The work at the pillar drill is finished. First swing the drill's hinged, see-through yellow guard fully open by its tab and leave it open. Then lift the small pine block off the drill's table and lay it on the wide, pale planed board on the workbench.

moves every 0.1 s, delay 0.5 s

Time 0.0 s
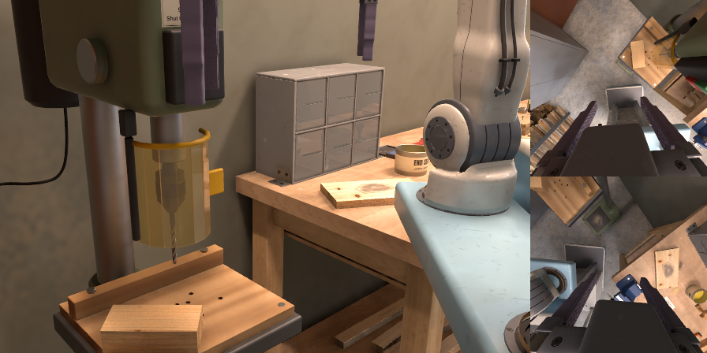C518 R546527507500600500506500600080e573464439 L484524383500600500506500600080e550466353

hold
L503501504499499501500
L508504510499497503500
L515507517498495505500
L520510523497493507500
L524513527497492509500
L528516531497491511500
L531518534498491512500
L532520536498490512500
L530521538499490512500
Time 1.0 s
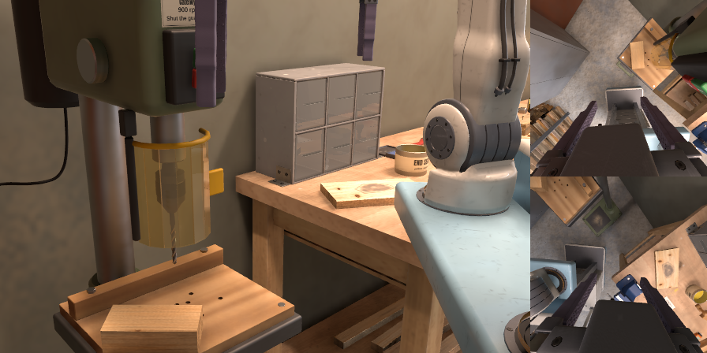C518 R546527507500600500506500600080e573464439 L486525386497600498502502600080e552466353

L528522539499490512500
L524521542499490512500
L520520545498489511500
L513519548498488511500
L506518550497488511491
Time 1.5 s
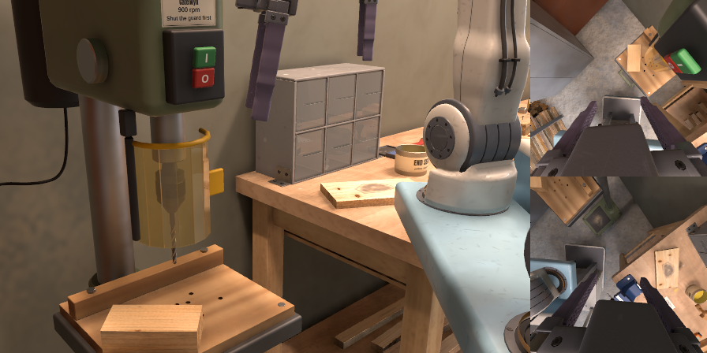C518 R546527507500600500506500600080e573464439 L498532400482598492489506599080e561465352

L499517550497488511500
L493516550497487511482
L487516549497487510500
L482517547497486510491
L478519544498486509500
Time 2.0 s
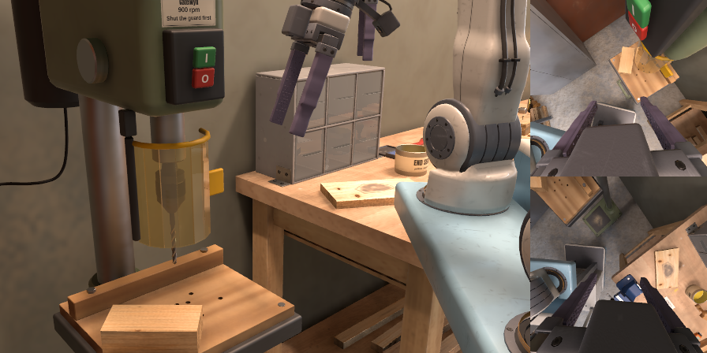C518 R546527507500600500506500600080e573464439 L506540417468594486474506596080e560466360

L475521541498486509491
L473521535499486508500
L473521529499487507500
L474519522499488506500
L477517517500490505500
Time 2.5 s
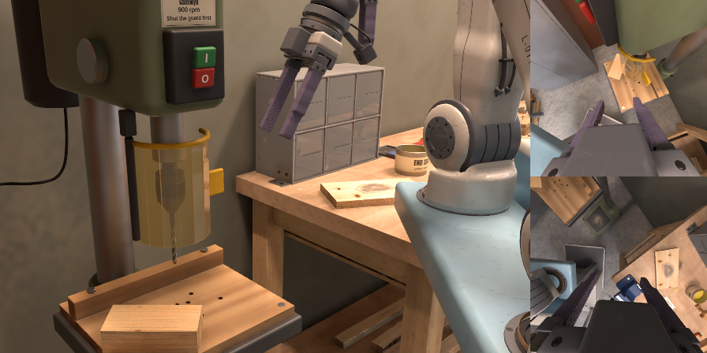C518 R546527507500600500506500600080e573464438 L502547437459587474455505589053e554475383

L481515512500492504500
L485512508500494503500
L490508504500496502500
hold
hold
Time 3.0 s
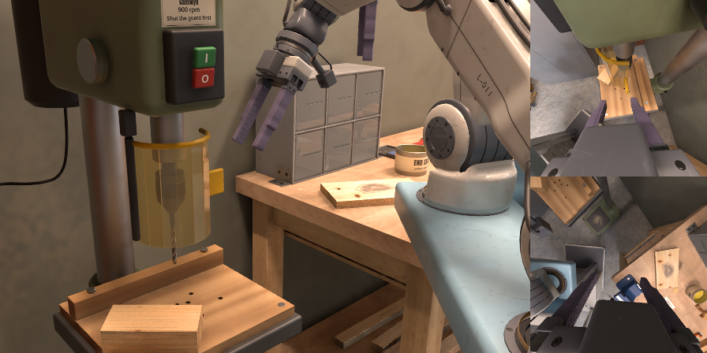C518 R546527507500600500506500600080e573464439 L491555450456582464439502579044e546492403

hold
L499502499
L494510495
L488520489
L482529485
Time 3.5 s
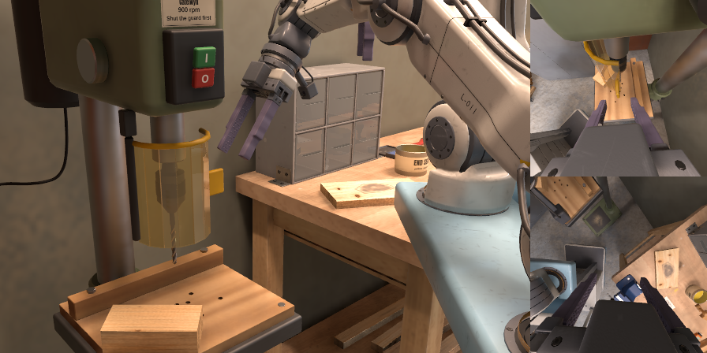C518 R546527507500600500506500600080e573464439 L486559452456581461434500575044e542501409

L481533483500499500482
L483530485
L487524488
L492515492
L496507496
hold
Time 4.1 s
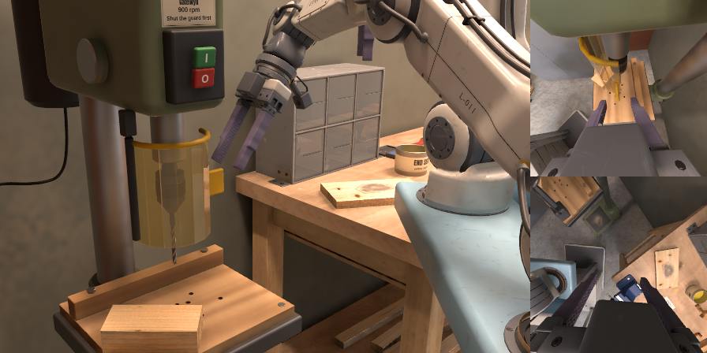C518 R546527507500600500506500600080e573464439 L483564450456581461434500575044e540501408

L499500500500500500474
hold
hold
hold
hold
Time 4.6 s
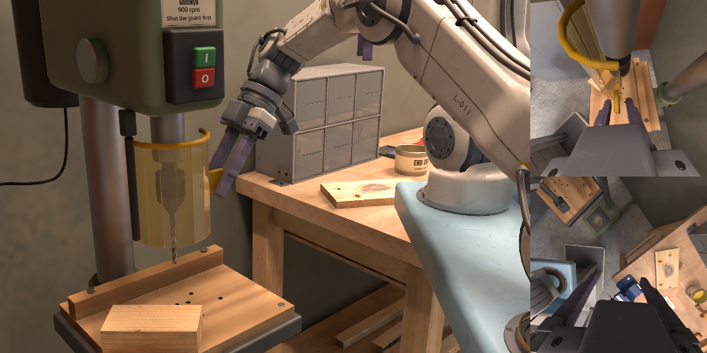C518 R546527507500600500506500600080e573464439 L478573445456581460433500574026e537501407

hold
L501500497500504500500
L504500493500508500500
L507500487500515500500
L510500481500520500500
L511500478500523500500
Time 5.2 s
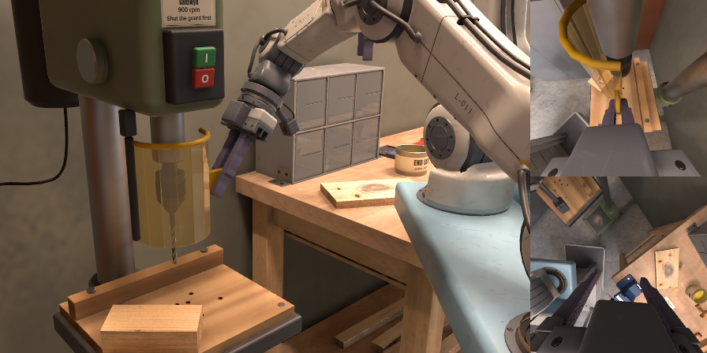C518 R546527507500600500506500600080e573464439 L479573445456581461433500574008e538501407

R500500500 L510500476500524500500
L509500474501525499500
L507500473501525498500
L505500473501525497500
L504501473501525495500
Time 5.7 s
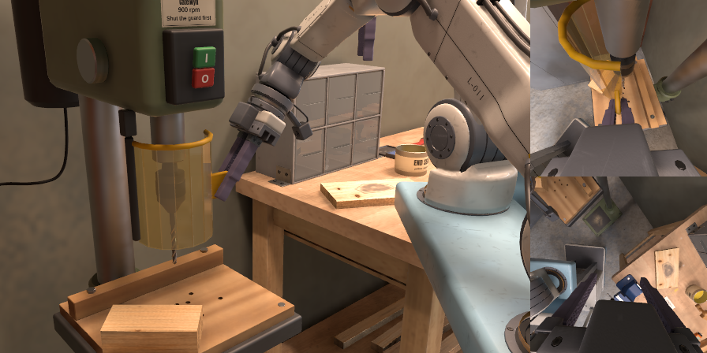C518 R546527507500600500506500600080e573464439 L481573441451581468445500584008e541493402

L502501473501525493500
L501501473501524492500
R499500500 L500501474500524491500
L498502474500524491500
L497502474499524491500
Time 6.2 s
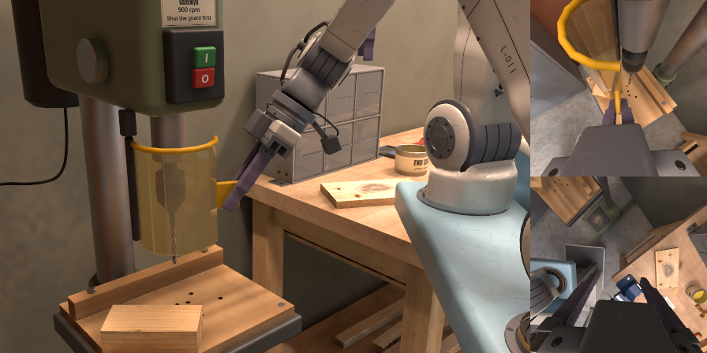C518 R547527507500600500506500600080e573464439 L485573431444582486476500597008e547479388

L495502474499524492500
L493502475498523492500
L492502475498523494500
L491501477498522495500
L489501478499521496500
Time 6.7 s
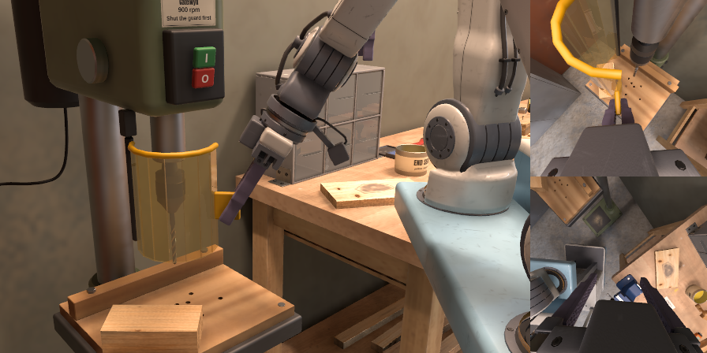C518 R546527507500600500506500600080e573464439 L485573420451587505510500600008e549471373

L488501480499520497500
L487501481499520498500
L486501482499520499500
L485501482500520499500
L482501482500521500500
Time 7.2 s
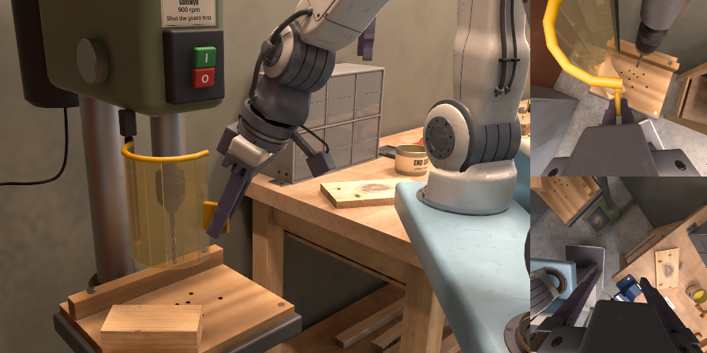C518 R546527507500600500506500600080e573464439 L483574410461591517540500591008e549468363

L481501482500522500500
L480501484500522500500
L481501486500520500500
L484501490500516500500
L488501493500512500500
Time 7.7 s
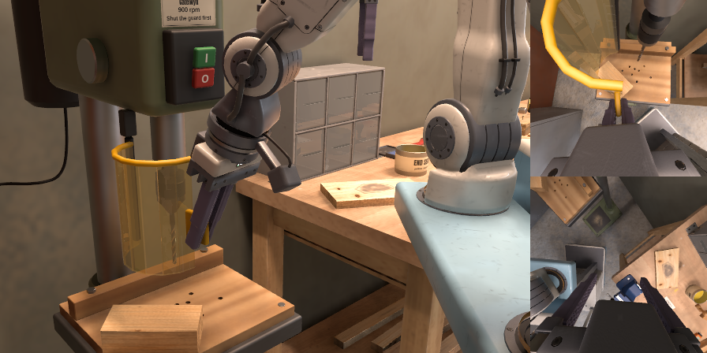C518 R546527507500600500506500600080e573464439 L477574402469591526564500577008e546468358

L492501496
L496501498
hold
hold
hold
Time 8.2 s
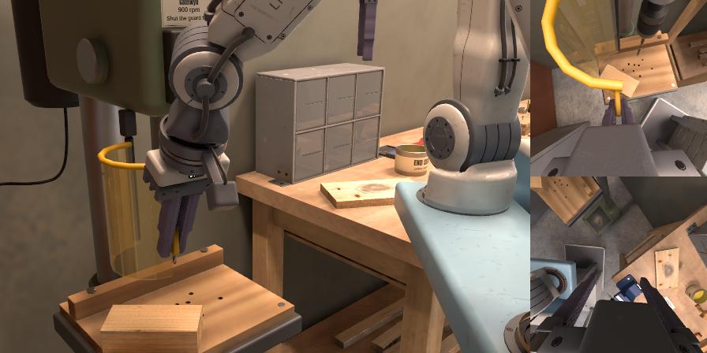C518 R546527507500600500506500600080e573464439 L470574396477591534583500556008e540470356

L500500500
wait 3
R493506492 L500500500500500500536
R486512482
R478521471
R473527463 L500499499
R468532457499500501500 L502493496
R466535452498499502500 L504486491
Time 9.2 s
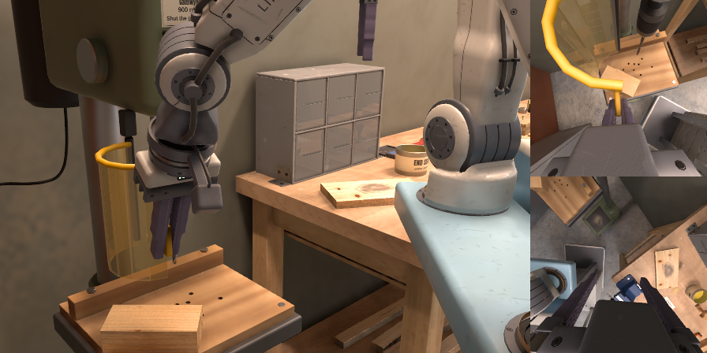C518 R546527507500600500506500600080e573464439 L469574396478591535585500552013e538471355

R466537449498499503500 L508478484
R467538447497499503500 L511473477
R467538446497499503500 L515469468
R468538445497499504500 L518468461
R469537443496499504500 L520470458
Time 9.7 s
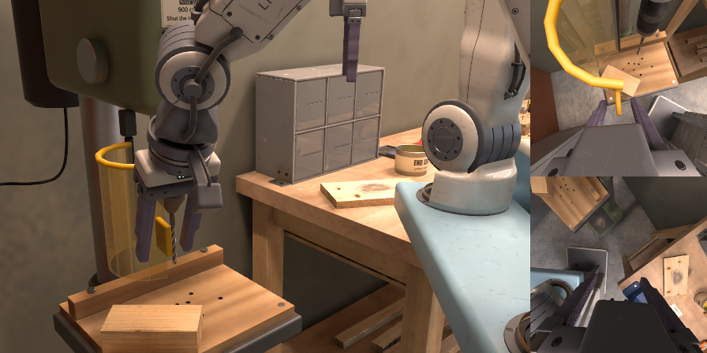C518 R536536494500600500505500600080e576464434 L469573395478591535585500552044e538470355

R470536442496498505500 L519474460
R471534441496498505500 L516481466499501499500
R472534440496498505500 L512486472
R472533439496498506500 L508492482
R472533440496497507500
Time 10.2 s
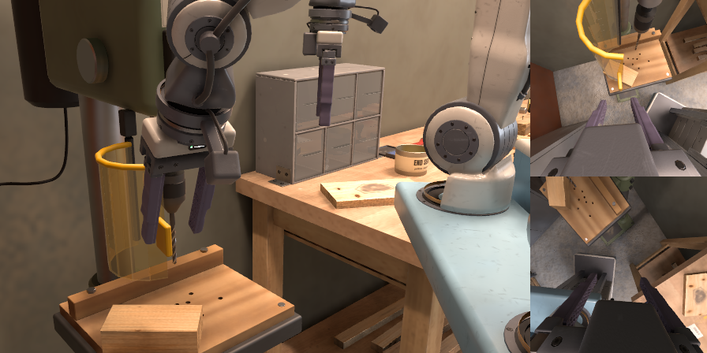C518 R523552473496600497504503600080e580465432 L474562384478591535585500552044e549467350

R470533441496498509500 L502498497
R467534442496498510500
R464535445497499512500
R461537448498500513500
R457538452499501516500
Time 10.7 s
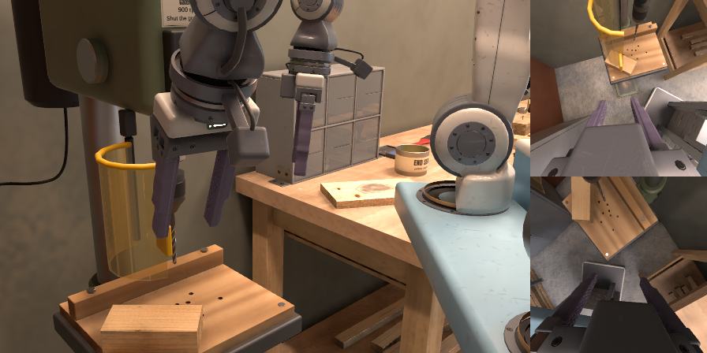C518 R511566449490599492501508600080e578464436 L480555372479591535586500552044e559465346

R454539456501502518500
R452539463503503520500
R453537470505504521500
R458532479506503520500
R465525486507502518500
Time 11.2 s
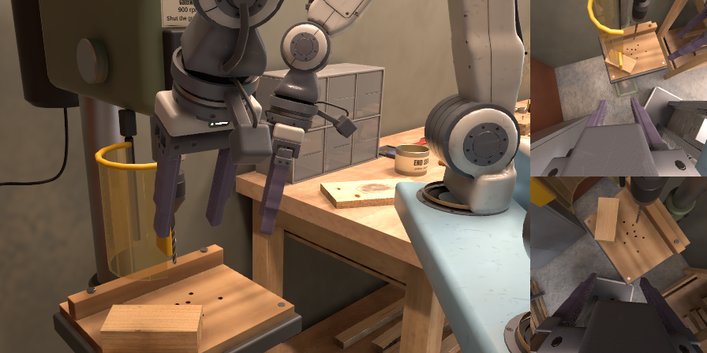C518 R498580427476596488497511599080e565465437 L480554372479591535586500552044e559465346

R474518492506502515500
R482513496505501511500
R490507499504501507500
R495504500
hold
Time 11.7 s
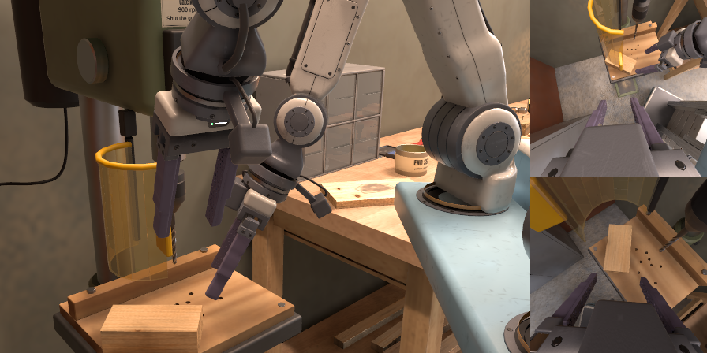C518 R480595414452588494499506600080e541471428 L480554372479591535586500552044e559465346

hold
hold
R494507500499500500500
R488514500
R482522500
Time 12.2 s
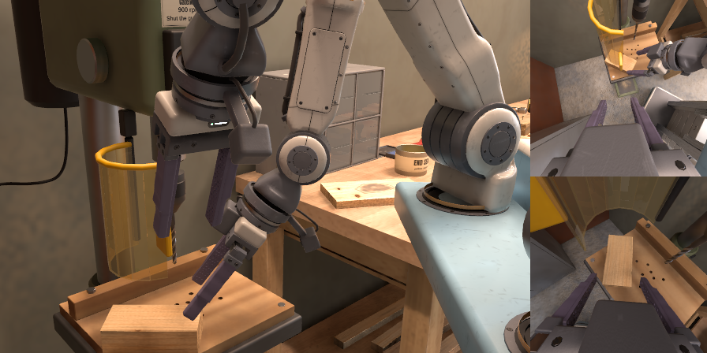C518 R474599412442581500500500600080e532477420 L480554372479591535586500552044e559465346

R480526500
R481526500
R482524500
R485519500
R489515500
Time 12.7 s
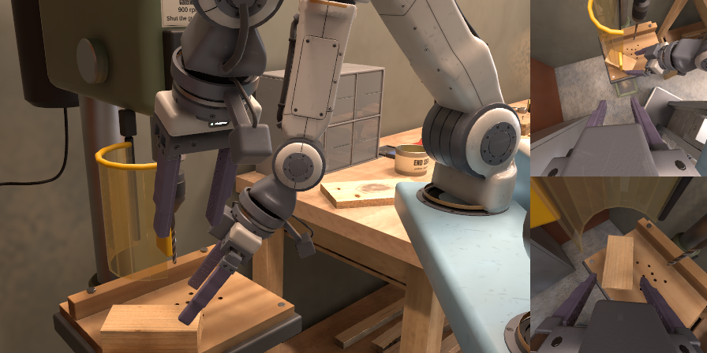C518 R472602412441581500500500600080e529479420 L480554372479591535586500552044e559465346

R493509500
hold
hold
R500501500500500500460
R500500500500500500460
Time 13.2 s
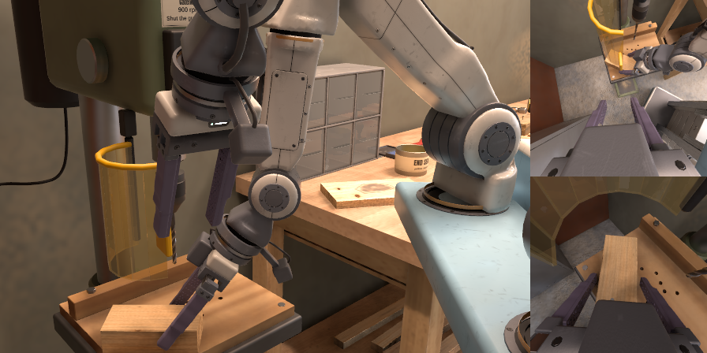C518 R465612412441581500500500600080e519488418 L480554372479591535586500552044e559465346

R500500500500500500460
R500500500500500500490
R500500500500500500490
R500500500500500500490
hold
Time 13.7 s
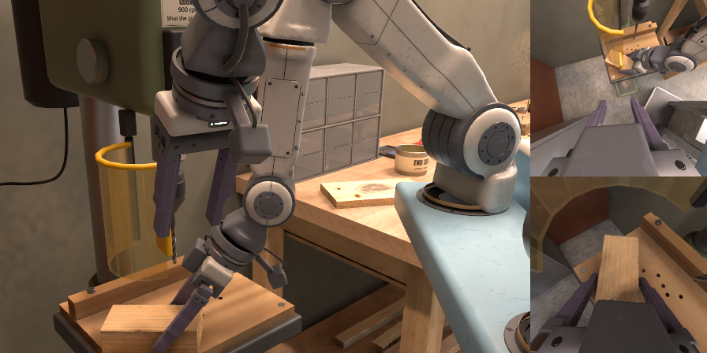C518 R464613412441581500500500600064e517490418 L480554372479591535586500552044e559465346

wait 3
R503496498
R507491495
R513488489
R520488483
R523491480
R523494480
R517496486
R510498492
hold
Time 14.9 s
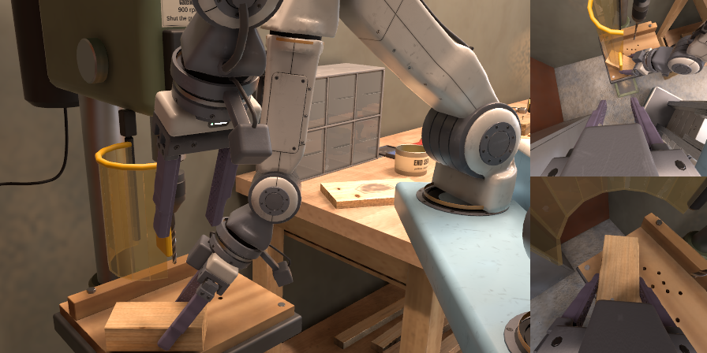C518 R466611410441581500500500600065e519488417 L480554372479591535586500552044e559465346

hold
hold
R501498501500504501500
R502496503500509502500
R505494506500515502500
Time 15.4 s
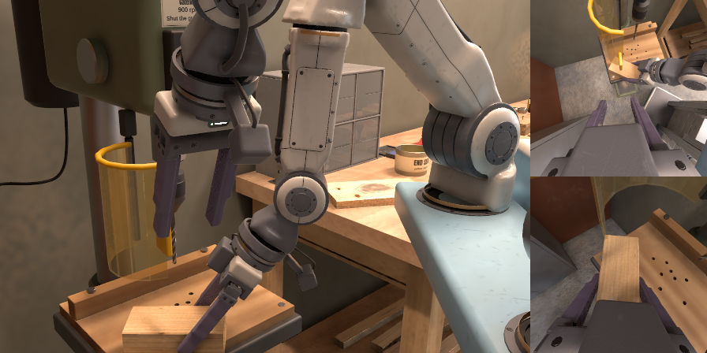C518 R473609404441581500500500600065e524486412 L480554372479591535586500552044e559465346

R508493509500519502500
R512493512500522501500
R515493514500524500500
R519494518500525499500
R521494521500526499500
R524494524500526499500
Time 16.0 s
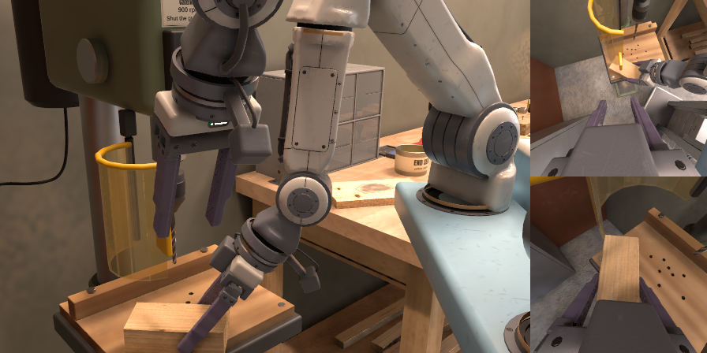C518 R474608405440580504508501600065e526485410 L480554372479591535586500552044e559465346

R525495527500526499500
R525495531500526499500
R524495536500526498500
R523495541499526498500
R522494547499526499500
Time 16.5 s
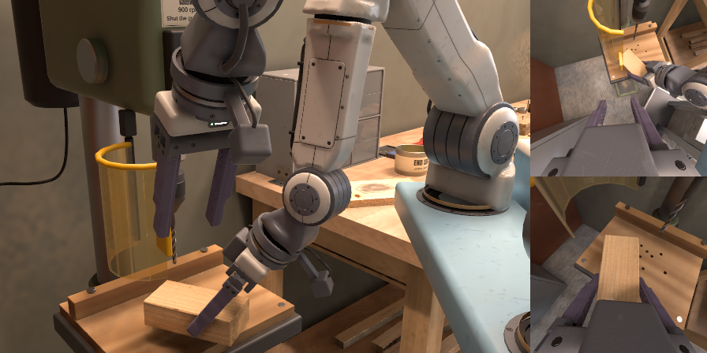C518 R480606411445580523540501592065e530484407 L480554372479591535586500552044e559465346

R521494554500526500500
R520494560501526500500
R519494566501525500500
R518494570501525500500
R518495573501524501500
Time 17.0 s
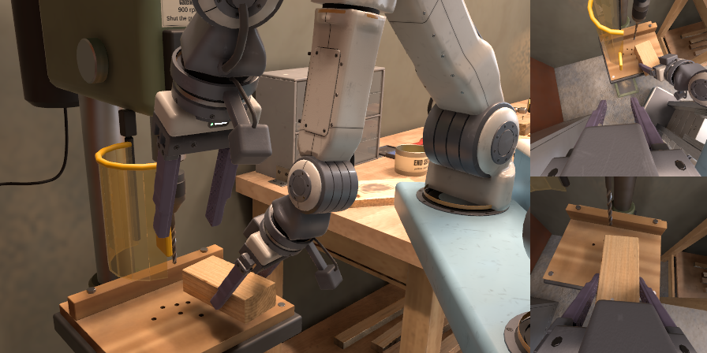C518 R489604424458581541570500572065e532481409 L480554372479591535586500552044e559465346

R520496573502523501500
R522498573502523501500
R523498572501523500500
R525500572501524500500
R526502571501524500500
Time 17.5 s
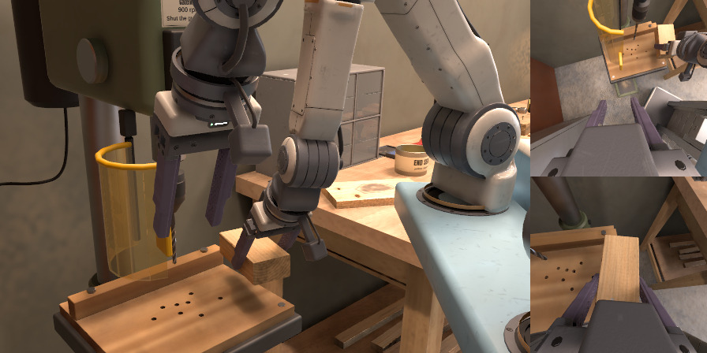C518 R497601448475582552590500543065e530478421 L480554372479591535586500552044e559465346

R528504571501524500500
R529505570500524500500
R531505569500524499500
R532506568500524499500
R533506567500524499500
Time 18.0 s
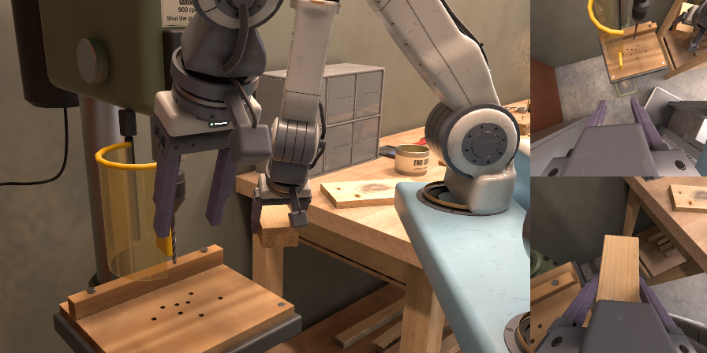C518 R505601477493581558599500511065e528478440 L480554372479591535586500552044e559465346

R534506566500524500500
R535506565500523500500
R536505565500521500500
R537504564501520500500
R539502564501519500500
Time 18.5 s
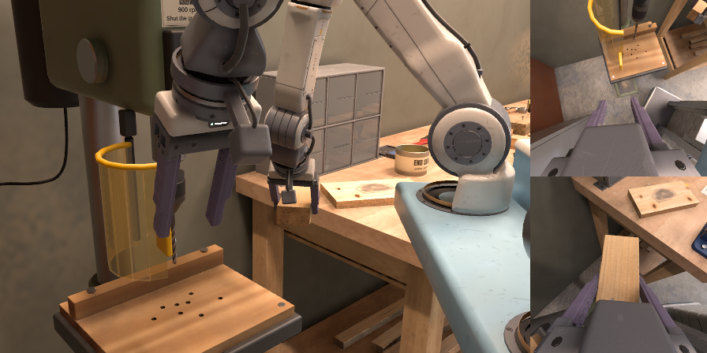C518 R517603505514581557597499477065e528481460 L480554372479591535586500552044e559465346

R540500562501519500500
R541498562501518500500
R542495561502517500500
R544493560502516500500
R545492559502515499500
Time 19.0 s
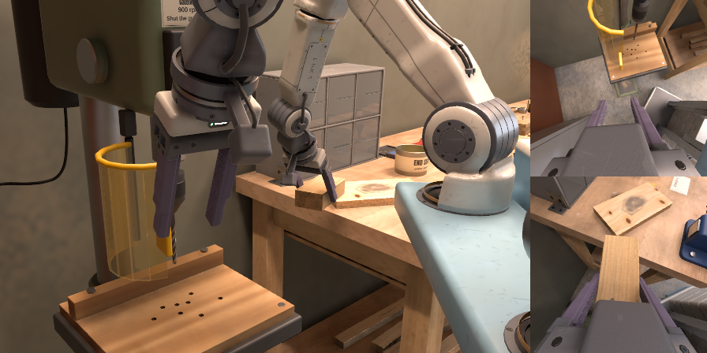C518 R531605532531582549585499448065e534487478 L480554372479591535586500552044e559465346

R546492558501514499500
R546496556501513500500
R545502553500512500500
R538514543500510501500
R528525532500507500500
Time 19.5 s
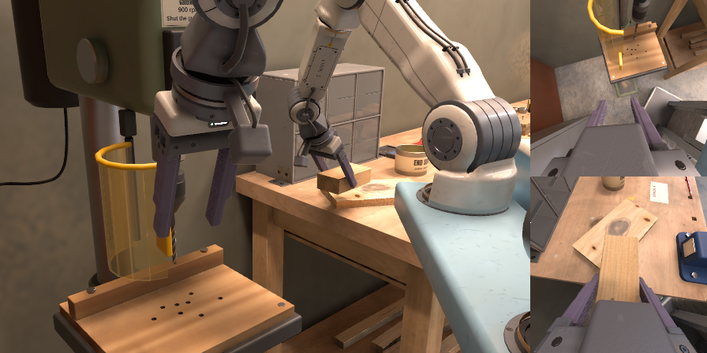C518 R548605557542581541570500428065e542494493 L480554372479591535586500552044e559465346

R517530519501504500500
R509528509501502500500
R503519504
R501510501
hold
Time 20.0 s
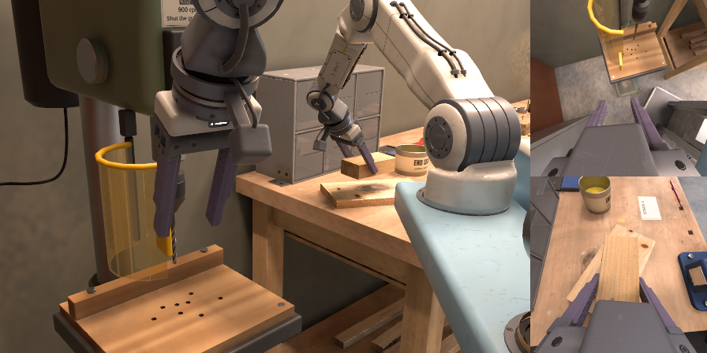C518 R566605579549581532555500417065e552505505 L480554372479591535586500552044e559465346

hold
hold
hold
R500502500
R500504500
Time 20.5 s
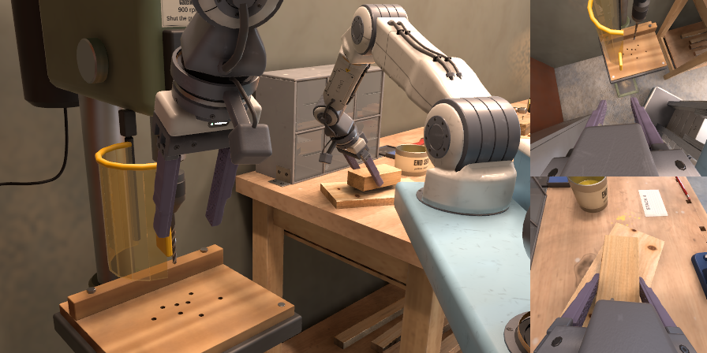C518 R570614584550581531552500415065e553514511 L480554372479591535586500552044e559465346

R500506500500500499500
R500506500
R500507500
R500507500
R500507500
R500499500
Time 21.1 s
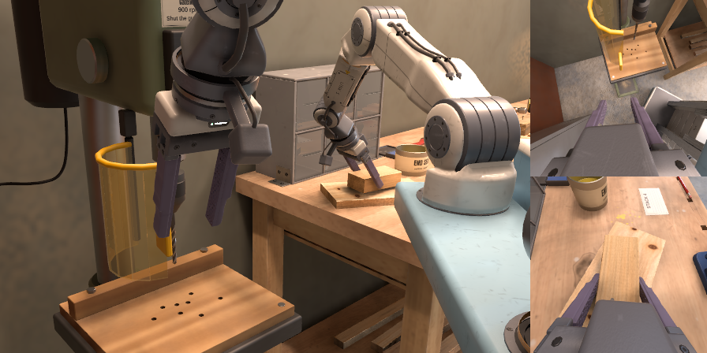C518 R570616584550581531552500415065e553515511 L480554372479591535586500552044e559465346

hold
hold
hold
hold
hold
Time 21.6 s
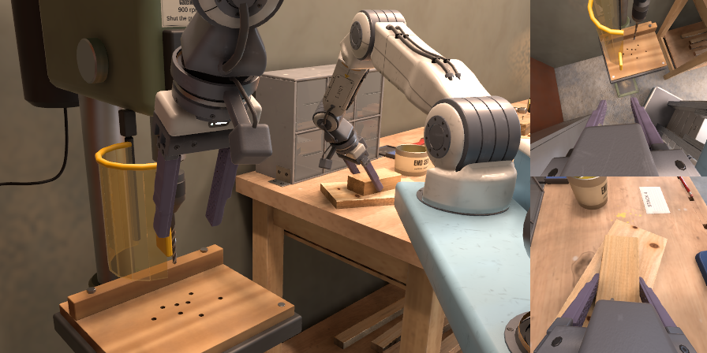C518 R570617584550581531552500415065e553517512 L480554372479591535586500552044e559465346

R500500499500500500515
hold
hold
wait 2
R499493499
R498483499
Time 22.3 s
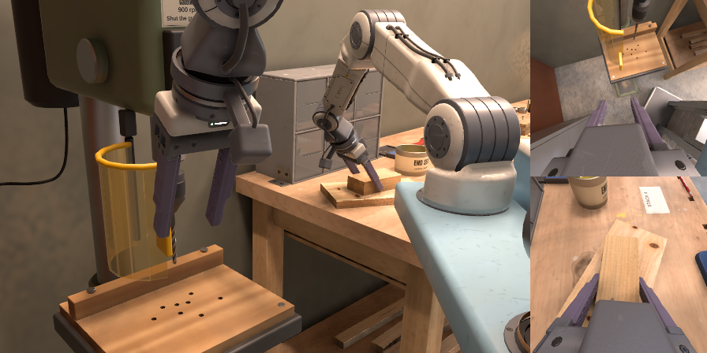C518 R570617584550581531552500415078e553517512 L480554372479591535586500552044e559465346

R495470497
R492460495
R489453494
R487450493
R488454492
R489461492
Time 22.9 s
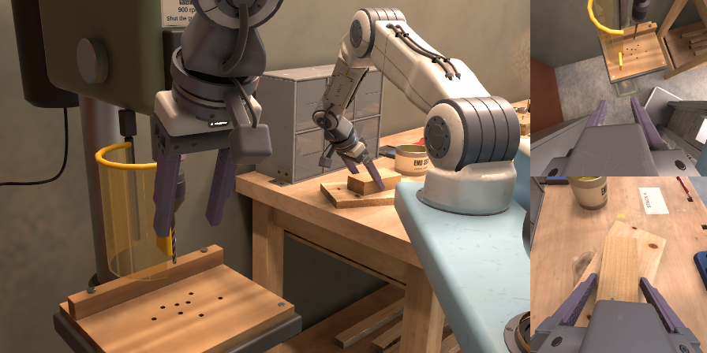C518 R570616583550581531552500415080e553515511 L480554372479591535586500552044e559465346

R492473495
R495485497
hold
hold
hold
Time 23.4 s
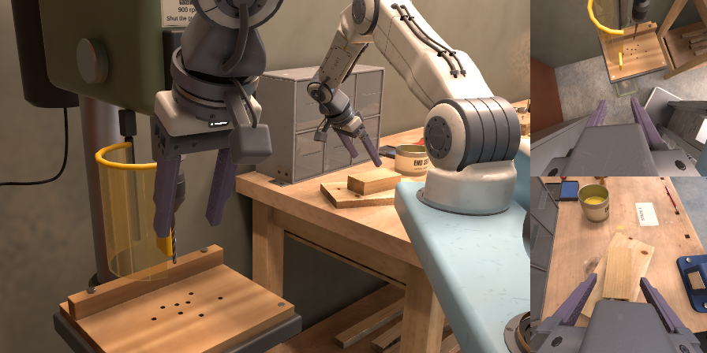C518 R566598581550581531552500415080e552504505 L480554372479591535586500552044e559465346

hold
hold
hold
hold
hold
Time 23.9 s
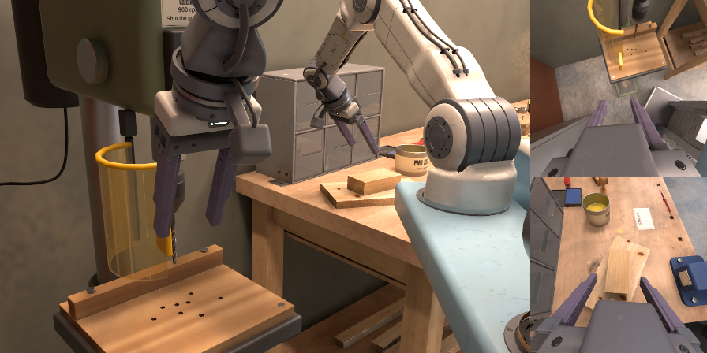C518 R564591580550581531552500415080e552500502 L480554372479591535586500552044e559465346

hold
hold
hold
hold
hold
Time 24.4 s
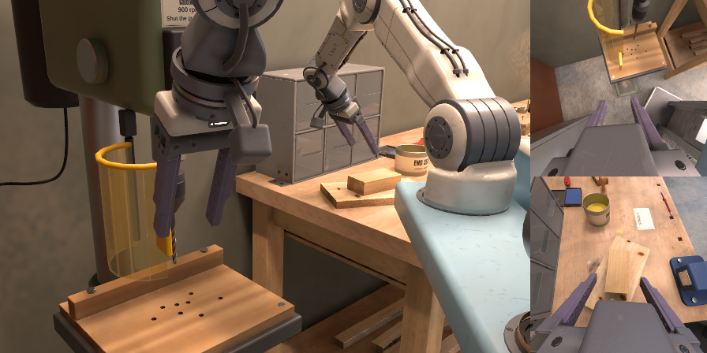C518 R564591580550581531552500415080e552500502 L480554372479591535586500552044e559465346

hold
hold
hold
hold
hold
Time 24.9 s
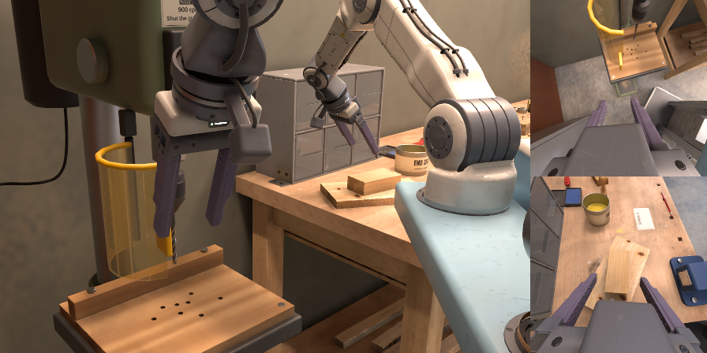C518 R564591580550581531552500415080e552500502 L480554372479591535586500552044e559465346

done
